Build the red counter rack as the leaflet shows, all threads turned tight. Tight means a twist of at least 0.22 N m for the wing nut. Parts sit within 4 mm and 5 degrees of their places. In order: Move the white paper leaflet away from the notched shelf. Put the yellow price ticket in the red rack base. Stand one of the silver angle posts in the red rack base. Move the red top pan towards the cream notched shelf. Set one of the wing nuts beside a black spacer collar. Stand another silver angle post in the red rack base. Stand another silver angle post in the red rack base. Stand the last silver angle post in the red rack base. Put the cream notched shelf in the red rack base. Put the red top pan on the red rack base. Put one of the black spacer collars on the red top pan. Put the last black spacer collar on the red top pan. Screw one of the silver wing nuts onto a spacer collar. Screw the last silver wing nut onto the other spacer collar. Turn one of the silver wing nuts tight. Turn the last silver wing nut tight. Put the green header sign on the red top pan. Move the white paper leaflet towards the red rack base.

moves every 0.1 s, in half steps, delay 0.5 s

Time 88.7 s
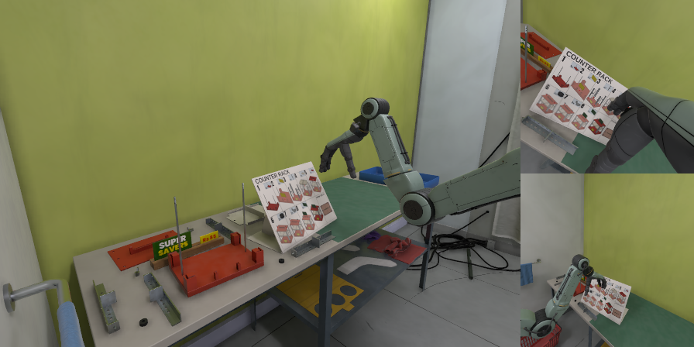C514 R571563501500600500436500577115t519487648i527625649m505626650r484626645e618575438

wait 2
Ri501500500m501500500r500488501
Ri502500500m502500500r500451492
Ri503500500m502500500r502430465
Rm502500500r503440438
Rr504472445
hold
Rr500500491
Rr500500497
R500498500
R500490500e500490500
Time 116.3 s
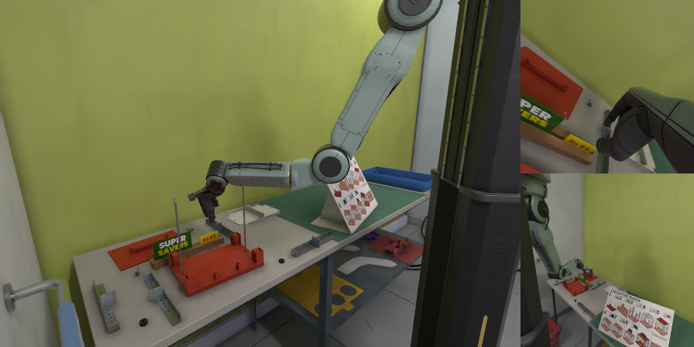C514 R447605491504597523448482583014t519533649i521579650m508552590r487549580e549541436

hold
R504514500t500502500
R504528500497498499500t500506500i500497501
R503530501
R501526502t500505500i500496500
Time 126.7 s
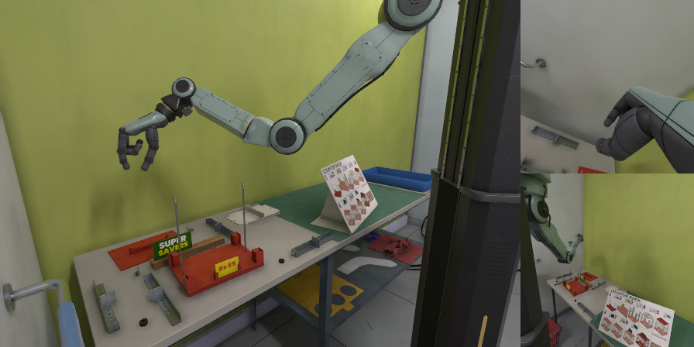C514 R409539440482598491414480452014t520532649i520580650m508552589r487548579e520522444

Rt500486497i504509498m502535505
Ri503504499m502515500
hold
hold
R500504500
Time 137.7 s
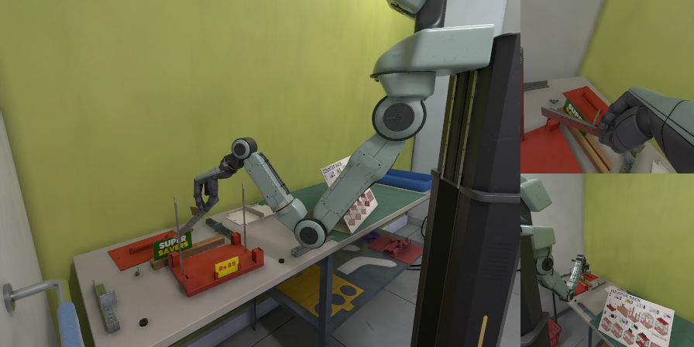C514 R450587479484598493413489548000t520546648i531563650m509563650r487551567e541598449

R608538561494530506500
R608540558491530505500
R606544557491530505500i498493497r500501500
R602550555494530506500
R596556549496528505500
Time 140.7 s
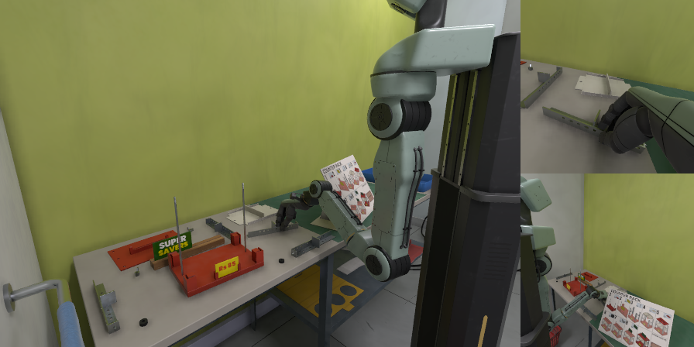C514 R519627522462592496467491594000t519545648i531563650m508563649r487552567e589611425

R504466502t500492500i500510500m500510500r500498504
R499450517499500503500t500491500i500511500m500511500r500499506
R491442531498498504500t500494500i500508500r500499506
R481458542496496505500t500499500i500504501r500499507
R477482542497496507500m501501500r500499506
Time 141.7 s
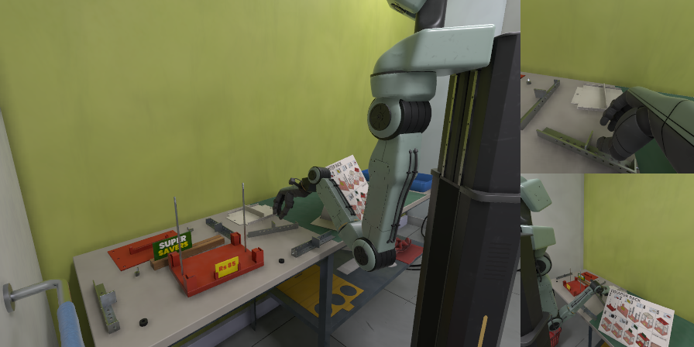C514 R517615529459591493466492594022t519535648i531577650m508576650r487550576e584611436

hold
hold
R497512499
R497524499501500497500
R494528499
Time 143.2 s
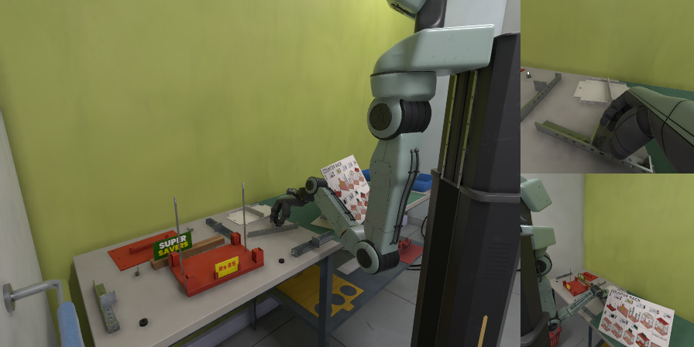C514 R514626528458591493466492594021t519536648i531577650m508576650r487548579e585611433

R511502491
R517504501
R524508509
R528508511
R527506509
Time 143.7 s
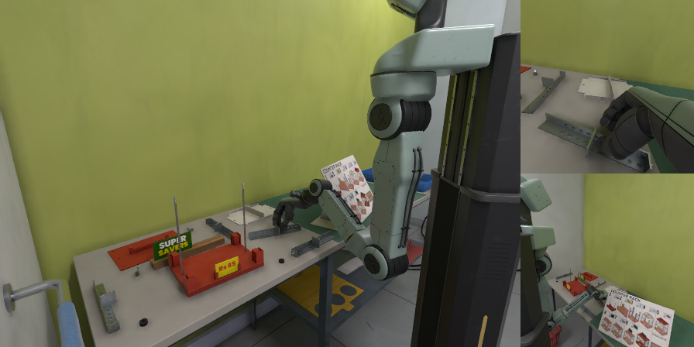C514 R517626521458591493466491594021t519536648i531577650m508576650r487548579e588611427

R519504507
R512504504500500500500
hold
Rt500499500
hold
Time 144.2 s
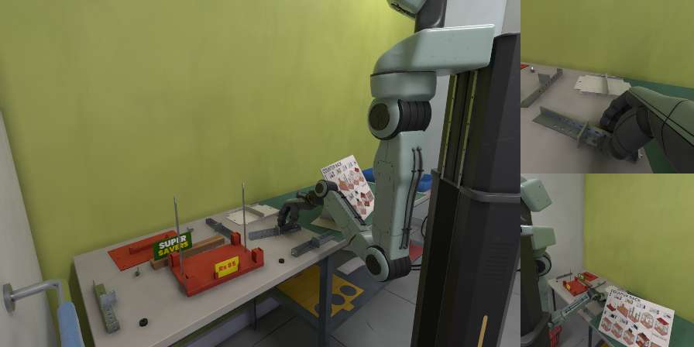C514 R523627522458591493466492594021t519536648i531577650m508576650r487548579e589611424

hold
R500502500t499502501i500496500m500497501
Rt499503501i500494500m500496501
R500502500501500502500t499504500i500494500m500495500
R500504500t499506500i500494500m500494500
Rt499506500i500494500m500494500
Rt499505500i500494500m500494500
Rt499506499i500493499m500494499
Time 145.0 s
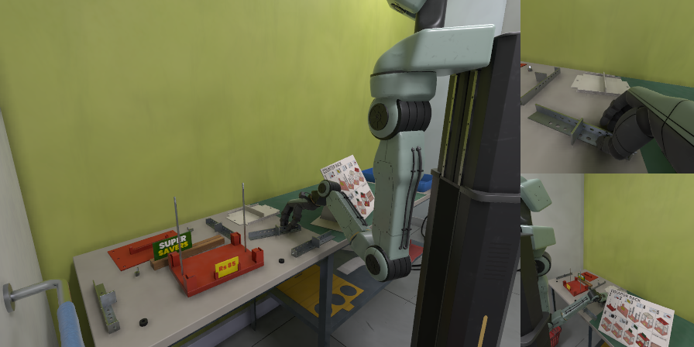C514 R525628523458590493466492594020t520537648i531576650m508576650r487548579e589611424

Rt499506499m500495499
Rt499503500i500499500
Rt500508497i498495498m499497498r500500499
Rt501515494i497491496m499493496r500500497
Rt501521491i497488495m499490495r500500496
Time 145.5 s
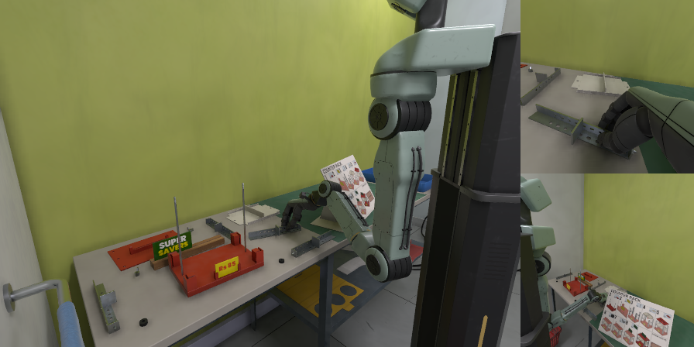C514 R526628523457590493466491593004t521543649i531566651m508567650r487548579e589611424

hold
Rr500500496
R499496498t501514495i498492497m499494497
R499478498r500500497
R496452500501500497500r500501497
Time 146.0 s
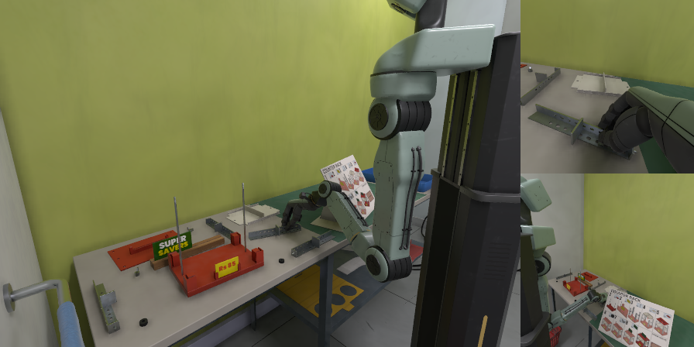C514 R525628523457590493466491593000t520546648i531564650m508564649r487548578e589611424

R480424498508496490500r500501497
R461406494515494482500t501515495i498491497r500501497
R448408487519494474500t501517494m499493497r500501498
R441414484523492472500t502520493i497489496m499492496r500501498
R437420482523492472500t502521492m499491496r500502499
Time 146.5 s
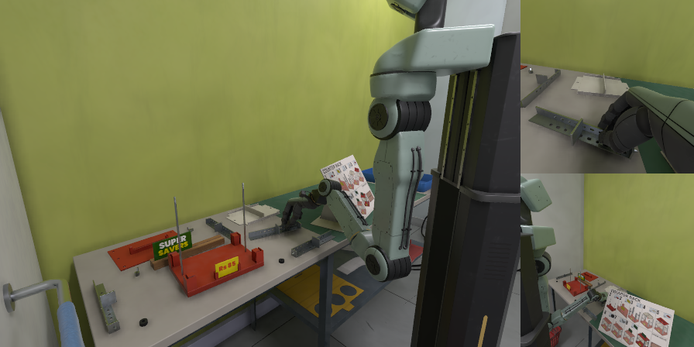C514 R525625523458590493466491594000t520546648i531564650m508563649r487548572e589611424

R440428478521494473500r500502499
R440434476521494473500i498489495
R440438471523494472500
R438442468522496470500
R439444465521496469500
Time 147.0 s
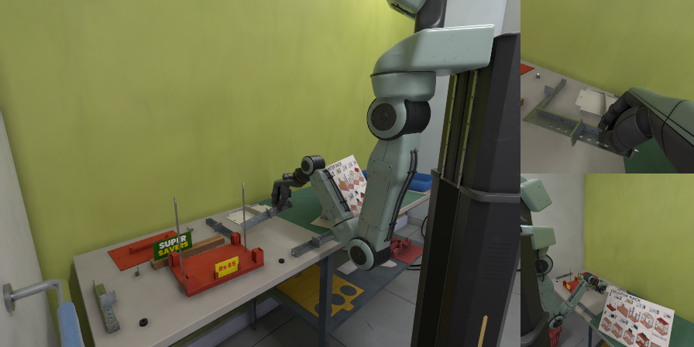C514 R514601520478597508458483589000t520547648i530563650m508563649r487550568e581611438

R437448459520496464500
R437452454520496460500
R434452449520498457500
R429456442524498450500
R427460435525498445500
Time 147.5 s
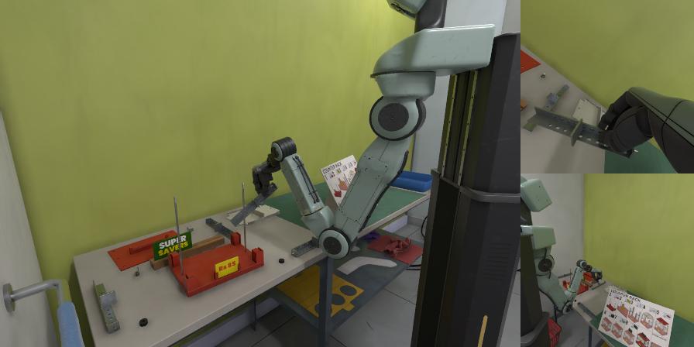C514 R498584514505596528449478583000t520547648i531563650m508563649r487552568e560605447

R430472432524500443500
R441486438523500446500
R454506448521498454500
R467524462516498465500
R483532480507500481500
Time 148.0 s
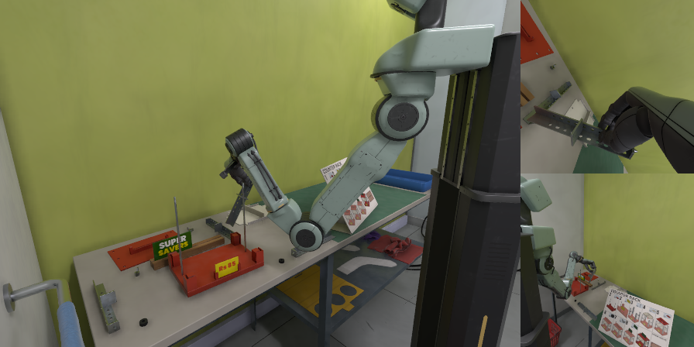C514 R481570500542577548438486577000t520547648i531563650m508563650r487552568e534595441

R495528496502500496500
R501518502
R501508502
hold
R500500500
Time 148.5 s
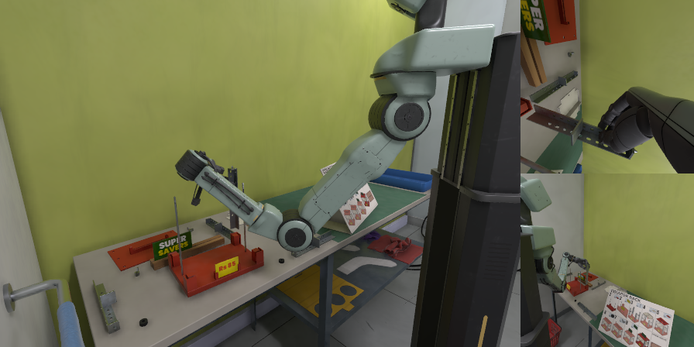C514 R469569486569542559435499576000t520547648i531563650m508563650r487552568e523588429

hold
hold
R503500501
R503502501503502501500
R503506501504502502500
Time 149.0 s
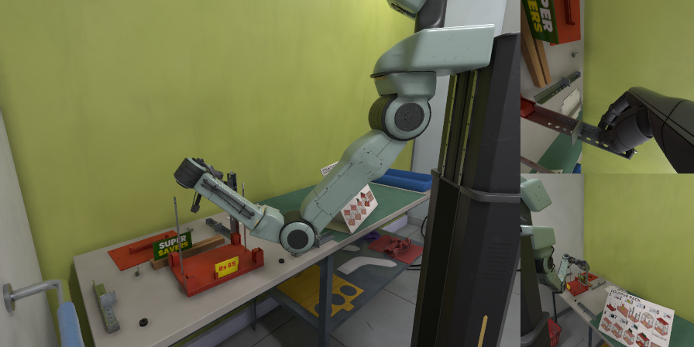C514 R468573486569542560435499576000t520547648i531563650m508563650r487552568e524589428

R500508500
R500508500
R502510499
R502510499
R500510500
R500510500
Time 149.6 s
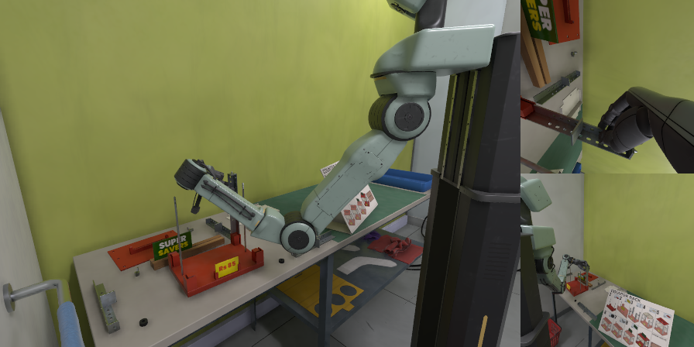C514 R469573486569542560435497576000t520547648i531563650m508563650r487552568e525589428

R501510502
R500510500
R500510500
R500510500
R500508500
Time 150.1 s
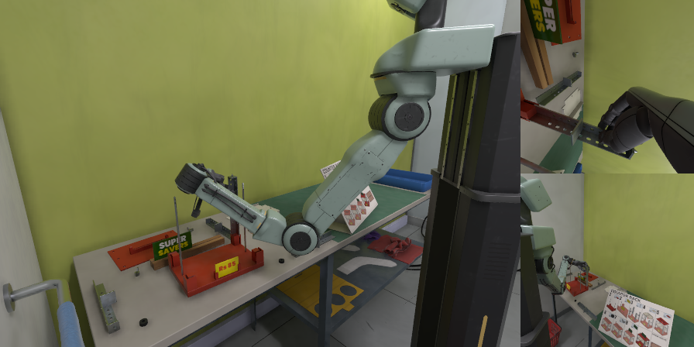C514 R469576486568542560435497576000t520547648i531563650m508563650r487552568e526590428

R500508500
R500510500
R500510500
R500510500
R500510500
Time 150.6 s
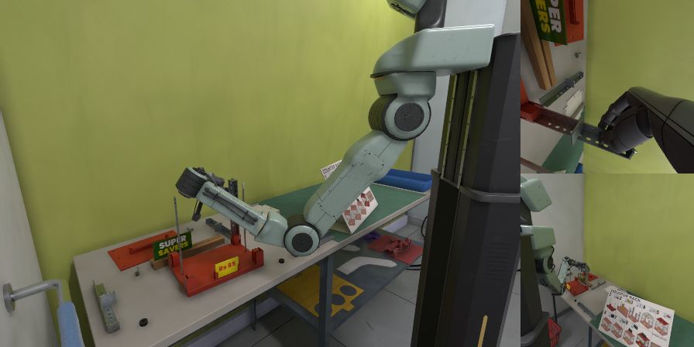C514 R469579486569542560436497576000t520547648i531563650m508563650r487552568e527591428

R500510500
R500510500
R502510499
R502506499
R500502500
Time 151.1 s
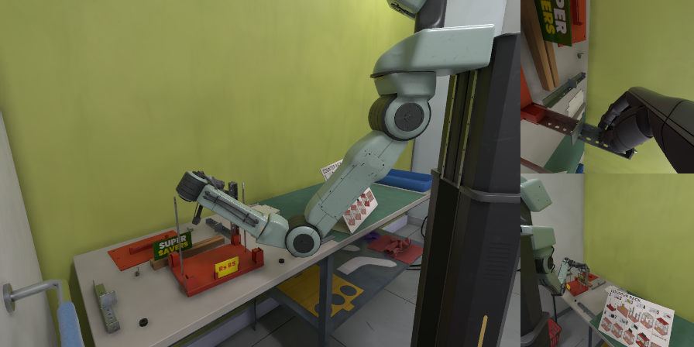C514 R469582486569542560436497576000t520547648i531563650m508563650r487552568e528592428

hold
hold
hold
R500504500t501511496i499495498m499495497
Rt500501500i500499500m500499500
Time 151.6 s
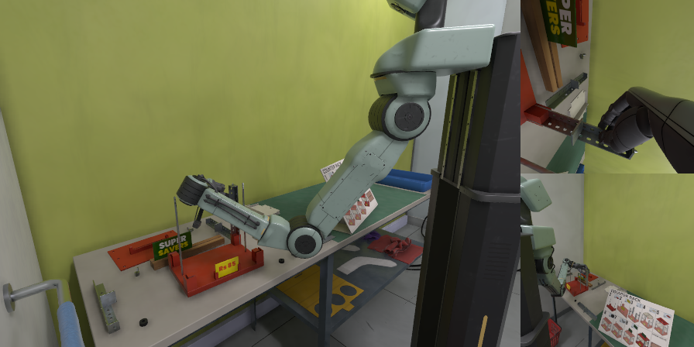C514 R469584486568542560435497576000t520547648i531563650m508563650r487552568e529593428

Rt500499500i500501500m500501500
R500502500
R500500500t501500500i500501500m500501500
R499496498t501499500i500501500m500501500
R489490490t501495500i500506500m500506500r500500501
R475486478t500491500i500510500m500510500r500498505
R463478466496496505500t500489500i500512500m500512500r500497508
R456468459491490515500t499489500i500512500m500512500r500497508
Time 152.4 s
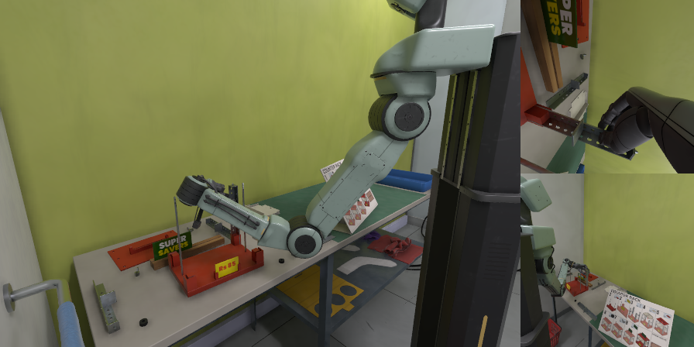C514 R469585486569542560435497576001t519544649i531565650m508565650r487552568e529593428

R442462458480484533500t500491500i499510500m500509500r500499506
R425460466471480548500t500495500m500506500r500500504
R409464485465480557500t500498500
R398474509463482558500
R391486529463486558500r500500501
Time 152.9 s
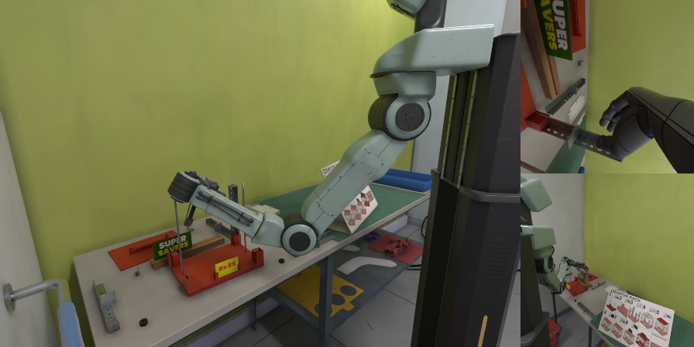C514 R462581481566545560434497575022t520535649i531576650m508576650r487549574e525589426

R391498544465490557500
R403502545468492550500
R419504540472494543500
R438504533479496534500
R456504524483496527500
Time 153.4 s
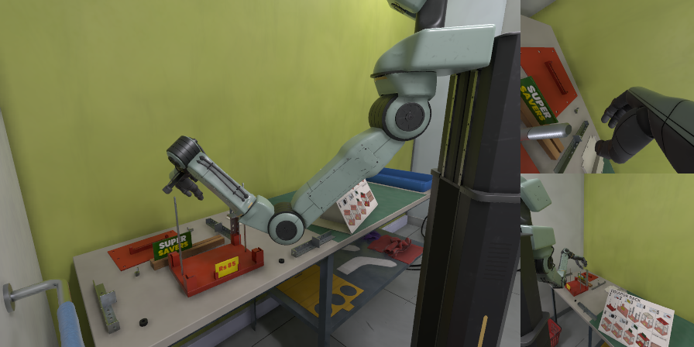C514 R437574476525583549427483566037t520528649i530584650m508584650r487549579e516582428

R476504515491498515500
hold
hold
hold
hold
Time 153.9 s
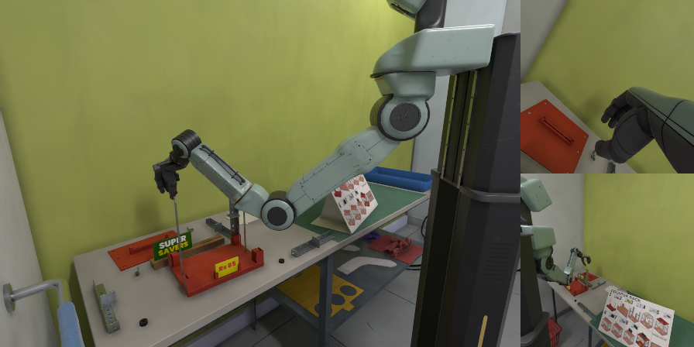C514 R412575485488596526432473568037t520528649i530584650m508584650r487549580e512577440

hold
R499502503
hold
hold
hold
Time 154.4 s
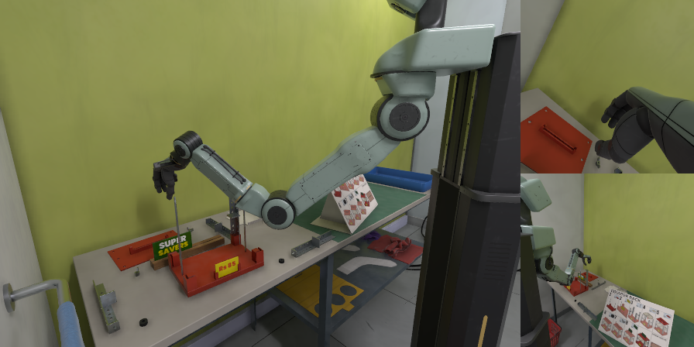C514 R410575486484596523432472568037t520528649i530584650m508584650r487549580e513577442

R500504500
R500514500e502518499
R502530499e500534500
R500544500e502544499
R498552501e504546500
R500550500e504546500
R502540499e502542499
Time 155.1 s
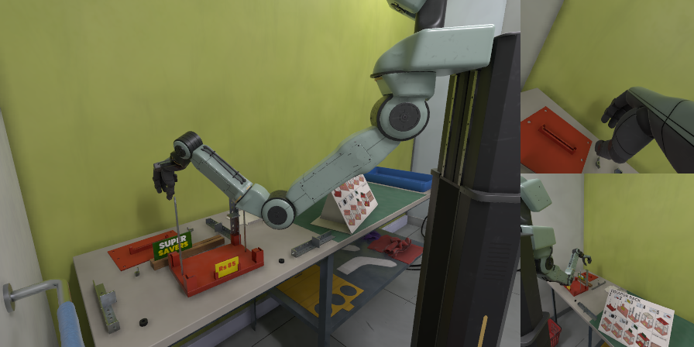C514 R410575486484596523432472568037t520528649i530584650m508584650r487549580e513577442

R500536500e500540500
R500538500e500540500
R500540500e500542500
R500538500e500542500
R500530500e496538500
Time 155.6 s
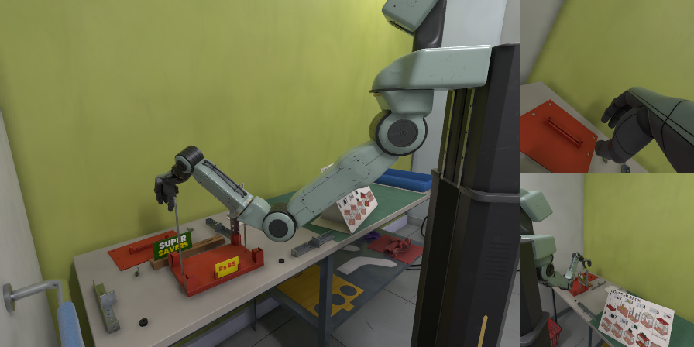C514 R410588486484596523432472568037t520528649i530584650m508584650r487549580e514588442

R500516500e497522499
hold
R500498500
hold
hold
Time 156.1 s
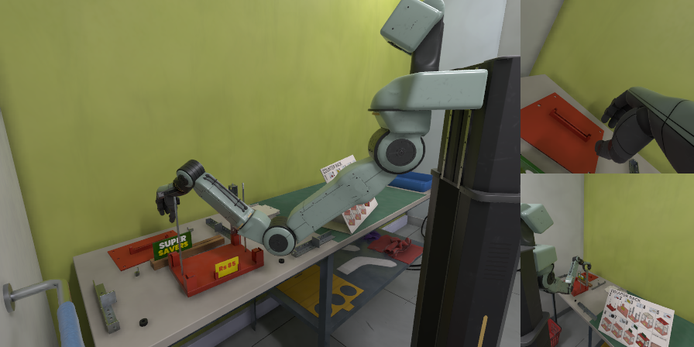C514 R410599486484596523432472568037t520528649i530584650m508584650r487549580e513600442

R481510500498500497500
R462518500494500494500
R447524502491502494500
R441528503490502492500
R440528506489500493500
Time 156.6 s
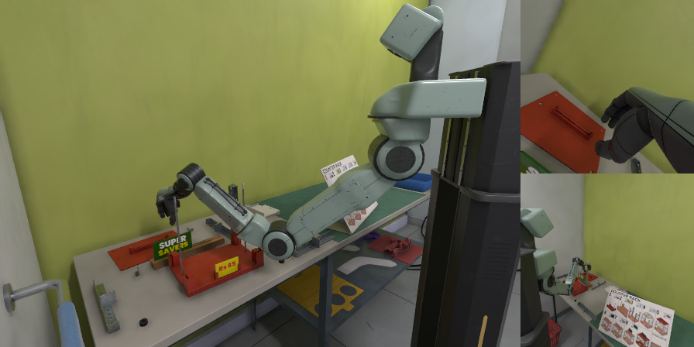C514 R410600486484596523432472568037t520528649i530584650m508584650r487549580e513602442

R447528509487500494500
R451530511488500496500
R462536511489498497500
R477546509491498501500
R487542506
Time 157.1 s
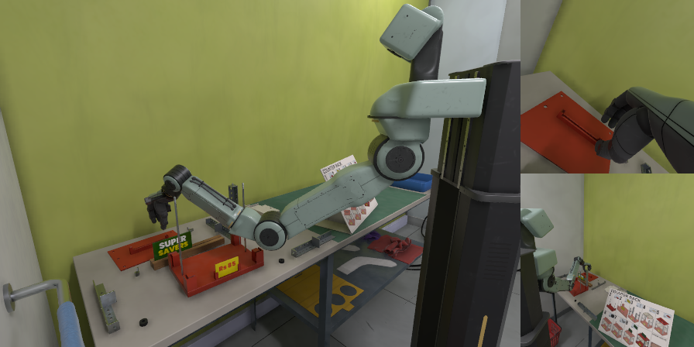C514 R400606486490598518432480570037t520528649i530584650m508584650r487549580e506593443

R495532503
R498520501
R501510502500500500500
hold
R500500500
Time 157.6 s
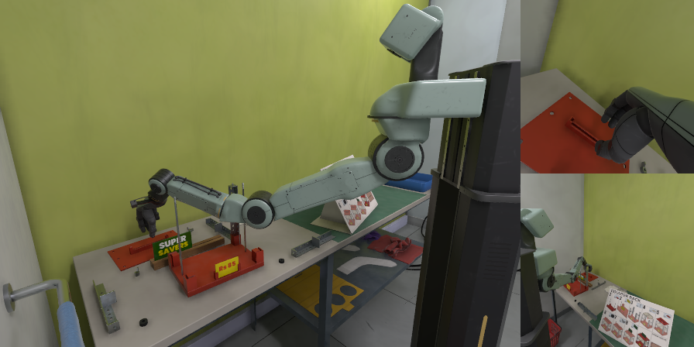C514 R388616489495600507430491571037t520528649i530584650m508584650r487549580e498579448

hold
hold
hold
hold
hold
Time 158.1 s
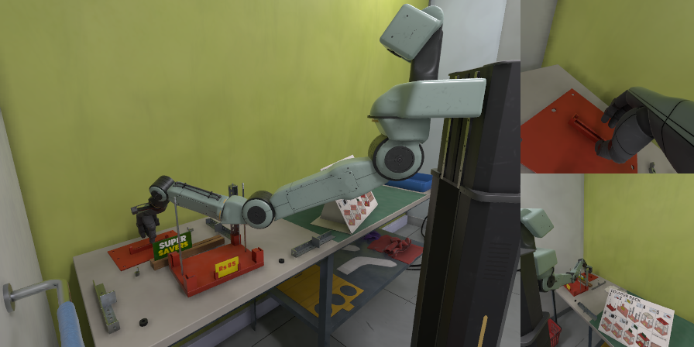C514 R388621489494600506430491571037t520528649i530584650m508584650r487549580e498579448

R502498499
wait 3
R498512501t500503500i500497500m500497500
R498526501t500505500i500495500m500495500
R499530503t500505500i500495500m500495500
R499526503t500505500i500494500m500495500
R500520500t500504500i500494500m500495500
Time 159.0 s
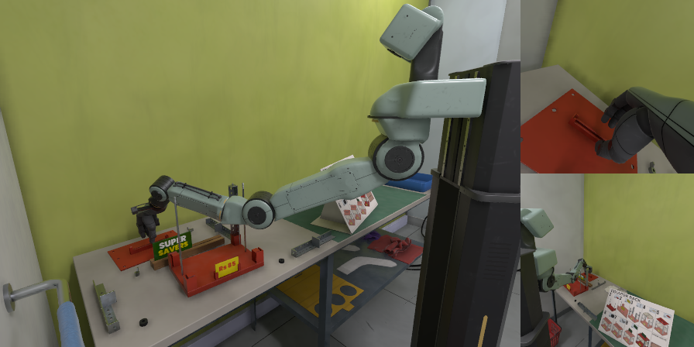C514 R388621489494600506430491571037t520528649i530584650m508584650r487549580e498579448

R500512500t500504500i500494500m500495500
Rt500504500i500494500m500495500
R500504500t500505500i500494500m500495500
Rt500505500i500494500m500495500
Rt500505500i500494500m500495500
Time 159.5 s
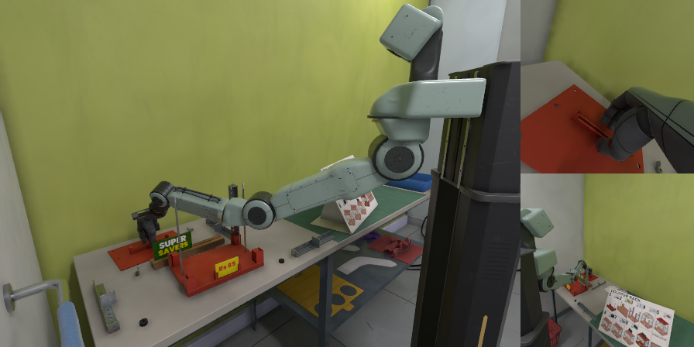C514 R388626489494600506430492571026t520534649i530578650m508578650r487549580e499580448

Rt500500499i500499500m500495500
R500504500i500499499m500494500
Rt500509498i499494498m500497498r500500499
Rt501516496i499491497m499496497r500500496
Rt502522494i498489496m499493495
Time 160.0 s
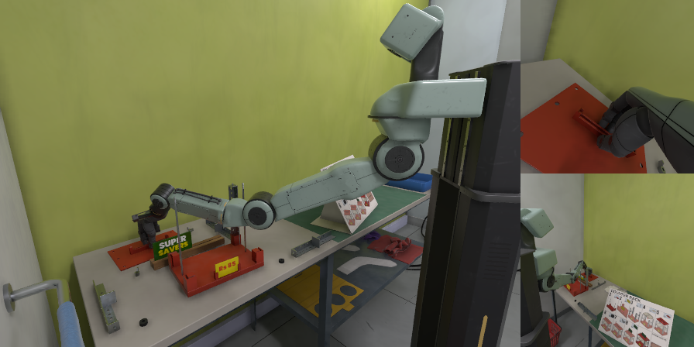C514 R388628489494600506430491571012t520539649i530569650m508570650r487549580e499580448

R500494500r500500496e500494500
R500480500t502519494r500500497e500480500
R500460500m499492496r500500497e500466500
R500444500r500500497e500458500
R500444500r500501497e498458501
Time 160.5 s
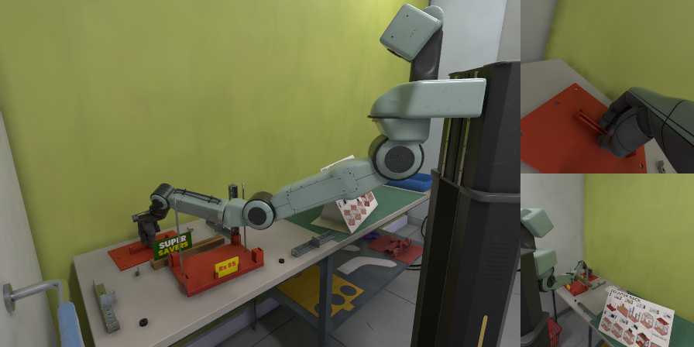C514 R388628489494600506430491571009t520540649i531567650m509568650r487549578e499580448

R500452500e500460500
R500456500r500501497e500460500
R500456500e500460500
R502460499e500460500
R502458499r500501498e500458500
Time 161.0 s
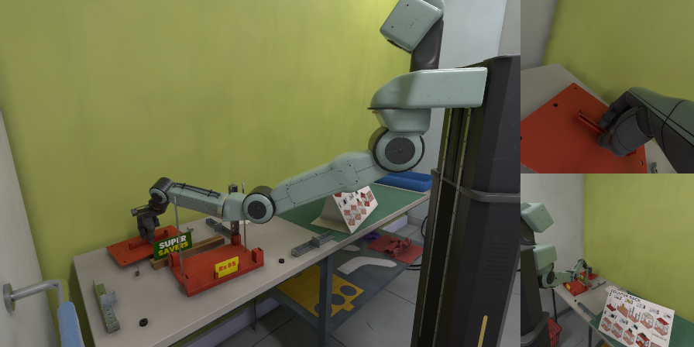C514 R388621489494600506430491571008t519541649i531567650m508568650r487549573e499574448

R500458500e500458500
R500468500e500460500
hold
hold
hold
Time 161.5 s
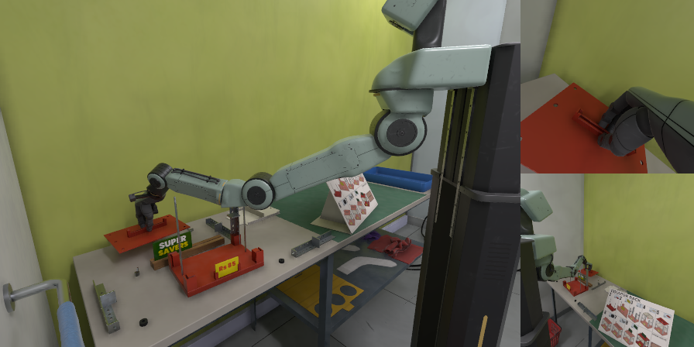C514 R388609489494600506430491571008t519541649i531567650m508568650r487550569e499563448

hold
R500494500
R501492502
R504474507500502500500
R508452516500504500500
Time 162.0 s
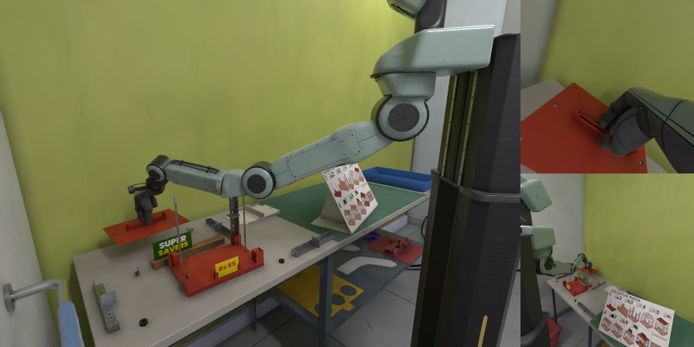C514 R388603489494600506430491571008t519541649i531567650m508568650r487551567e499555448

R515426528500506500500
R524408539499508498500
R533400546499508498500
R539404549499508498500
R546412552499506498500
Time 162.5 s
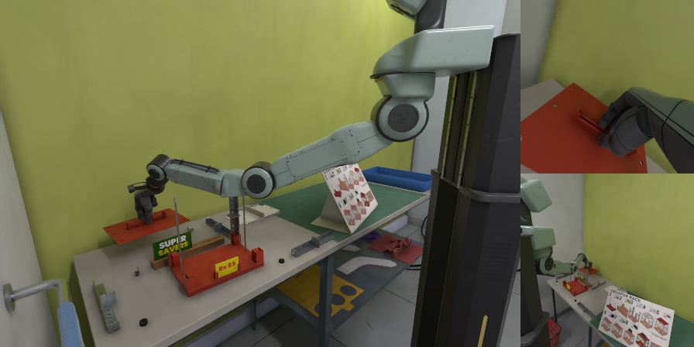C514 R388602490494600506431492572008t519541649i531567650m508568650r487551567e499555448

R551420553499504498500
R560434555
R565448556499502498500
R567464552
R567474548
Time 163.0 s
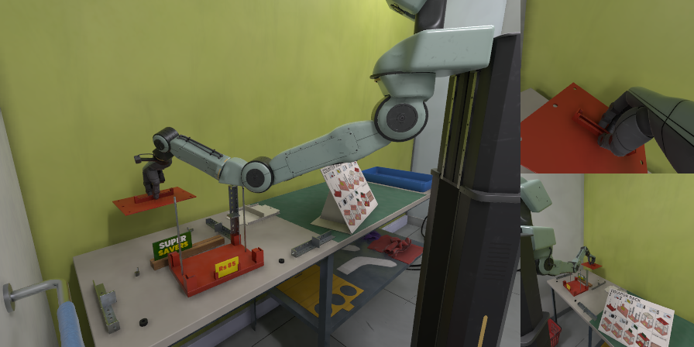C514 R395578501495600506436492576008t519541649i531567650m508568650r487551567e499552454

R569486544
R576494543500500500500
R586508541
R596518537500502500500
R605530534500504500500
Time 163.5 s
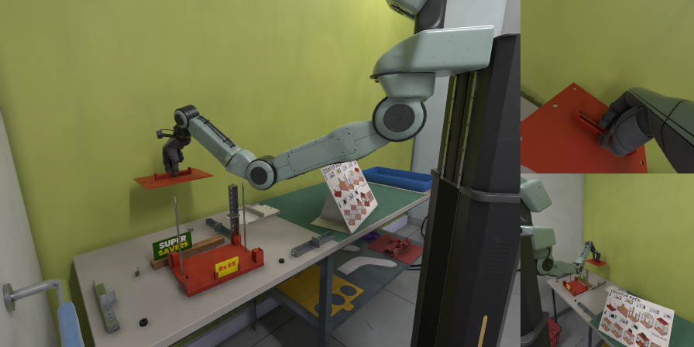C514 R411562516495600506438493578008t519541649i531567650m508568650r487551567e503553463

R613540527500504500500
R615550519501506497500
R614556514501506497500
R613560508499506498500
R613560501499506498500
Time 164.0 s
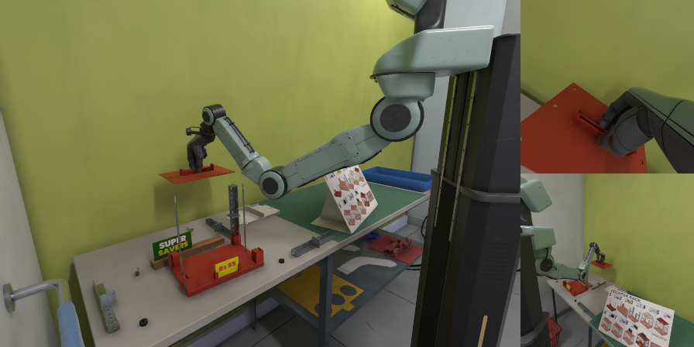C514 R433563527494600506438492578008t519541649i531567650m508568650r487551567e514565471

R609562494
R604562490499504498500
R591558484499504498500
R582552480
R583558470499502498500
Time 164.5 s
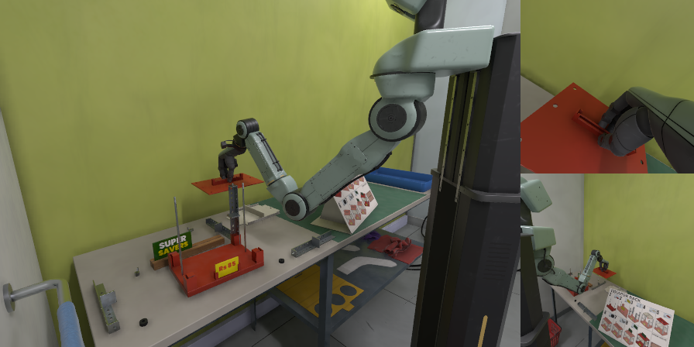C514 R465576532494600507442491581008t519541649i531567650m508568650r487551567e535585470

R587566463499504498500
R583570456498502497500
R576572456496502498500
R555570464t504519494m499491495r500501500
R534564475497502499500
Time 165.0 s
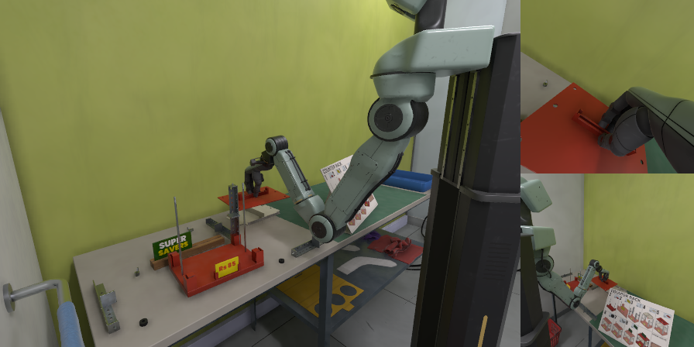C514 R492593529494600507445491583008t519541649i531567650m508568650r487551567e556601460

R518550487496502498500
R507536496
R500518500
R500506500
hold
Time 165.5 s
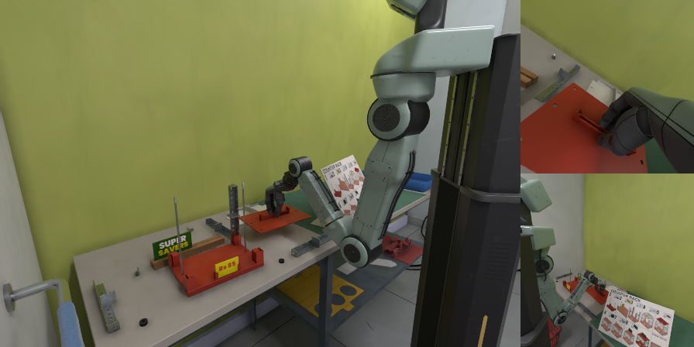C514 R513612518495600506447492584007t519541649i531567650m508568650r487551567e578611440

hold
hold
R498510501498500501500
R499520503495500503500
R501522502
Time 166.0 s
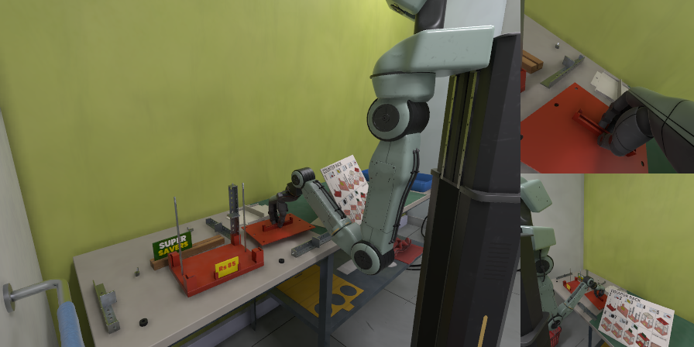C514 R515621517496600504447494585007t520540649i531567650m507567649r487552567e582612434

R500516500
R499512498
R500506500
R500502500
R500500500
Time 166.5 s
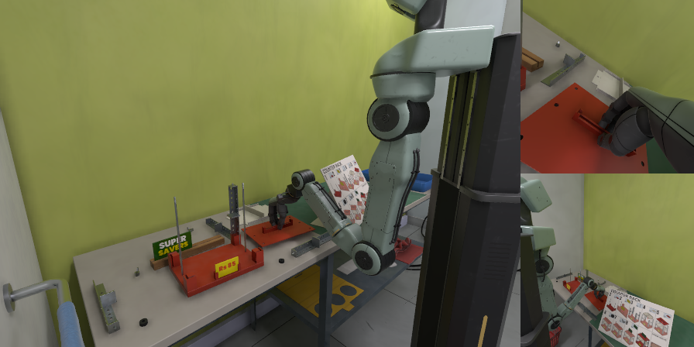C514 R515624517495600502447496585007t520540649i531567650m507567649r487552567e583612434

hold
hold
R502502499t502515495i498492497m500494497
Rt501505499i499497499m500498499
Rt500499500i500501500m500501500
